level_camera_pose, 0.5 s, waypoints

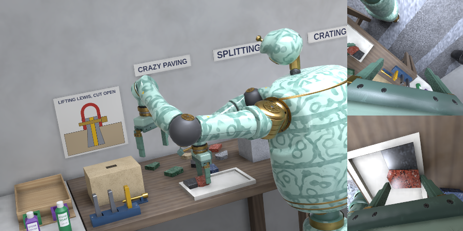R 26 776 1904, 1 100 1, -34 0 94, 80. L -136 501 1555, 0 100 0, -64 0 -77, 110. Base. Camera 1608, -3 25 97, 99 14 0
R506694726501600501466500594080 L466625639500600500436500423110 B500500500

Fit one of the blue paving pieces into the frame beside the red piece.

R509684736500600501485499599102
